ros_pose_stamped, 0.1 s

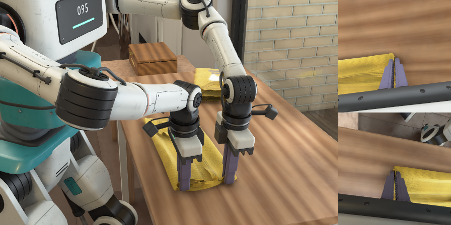R 408 -24 16, -4 14 -99, -56 81 13, 5. L 507 43 16, -7 10 -99, 57 -81 -13, 5. Base. Camera 677 -879 638, -31 85 -43, 94 34 0
right_pose: {position: {x: 0.4082, y: -0.0241, z: 0.0161}, orientation: {x: -0.296, y: 0.953, z: 0.071, w: 0.001}}
right_gripper: {position: 0.0052}
left_pose: {position: {x: 0.5074, y: 0.0425, z: 0.0156}, orientation: {x: -0.952, y: -0.298, z: 0.020, w: 0.060}}
left_gripper: {position: 0.0052}
base: {forward: 0.0000, left: 0.0000, turn_left: 0.000}

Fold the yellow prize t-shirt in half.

right_pose: {position: {x: 0.4065, y: -0.0229, z: 0.0136}, orientation: {x: -0.296, y: 0.952, z: 0.081, w: -0.004}}
right_gripper: {position: 0.0060}
left_pose: {position: {x: 0.5060, y: 0.0448, z: 0.0135}, orientation: {x: -0.952, y: -0.298, z: 0.022, w: 0.073}}
left_gripper: {position: 0.0064}
base: {forward: 0.0000, left: 0.0001, turn_left: 0.000}
